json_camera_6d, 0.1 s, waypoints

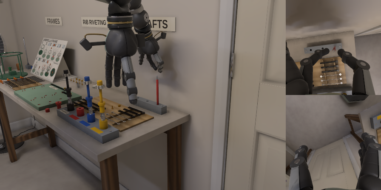R -48 -17 662, 4 95 32, -33 -29 90, 126, tips 0 -75 145, 23 74 147, 0 74 147, -23 74 147. L 62 -119 1161, 33 78 53, 50 33 -80, 20, tips 0 20 145, 23 -103 129, 0 -17 147, -23 -103 129. Base. Camera 465, -4 -95 -32
{"right": {"position": [-0.048, -0.017, 0.662], "rotation": [-0.943, 0.137, -0.304, -0.331, -0.288, 0.899], "gripper": 0.126, "thumb": [0.000, -0.075, 0.145], "index": [0.023, 0.074, 0.147], "middle": [0.000, 0.074, 0.147], "ring": [-0.023, 0.074, 0.147]}, "left": {"position": [0.062, -0.119, 1.161], "rotation": [0.800, -0.530, 0.280, 0.499, 0.331, -0.801], "gripper": 0.020, "thumb": [0.000, 0.020, 0.145], "index": [0.023, -0.103, 0.129], "middle": [0.000, -0.017, 0.147], "ring": [-0.023, -0.103, 0.129]}, "base": [0.000, 0.000, 0.000]}

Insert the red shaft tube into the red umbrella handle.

{"right": {"position": [-0.047, -0.017, 0.661], "rotation": [-0.943, 0.138, -0.304, -0.332, -0.287, 0.899], "gripper": 0.126, "thumb": [0.000, -0.075, 0.145], "index": [0.023, 0.074, 0.147], "middle": [0.000, 0.074, 0.147], "ring": [-0.023, 0.074, 0.147]}, "left": {"position": [0.060, -0.110, 1.163], "rotation": [0.801, -0.529, 0.281, 0.499, 0.331, -0.801], "gripper": 0.020, "thumb": [0.000, 0.020, 0.145], "index": [0.023, -0.102, 0.129], "middle": [0.000, -0.018, 0.147], "ring": [-0.023, -0.103, 0.128]}, "base": [0.000, 0.000, -0.001]}
